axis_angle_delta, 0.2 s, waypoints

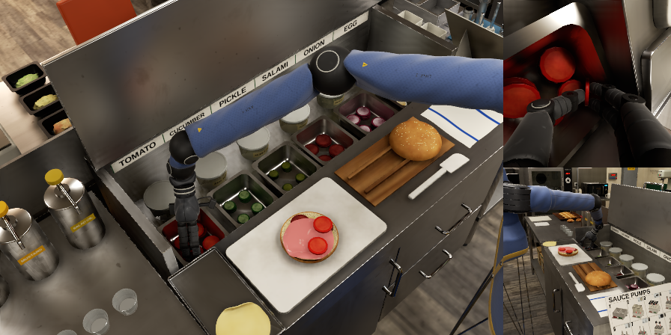R 929 80 47, -24 48 -84, -37 76 54, 3, tips 0 -14 177, 15 12 178, -15 12 179. Base. Camera 379 702 1369, 30 -57 -77, -92 -39 -7

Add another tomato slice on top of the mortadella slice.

position: 0.1 -0.2 0.4; gripper: 0.0; thumb: 0.0 0.3 -0.2; index: 0.0 -0.2 0.0; middle: 0.0 -0.3 -0.1
base: 0.0 0.0 0.0
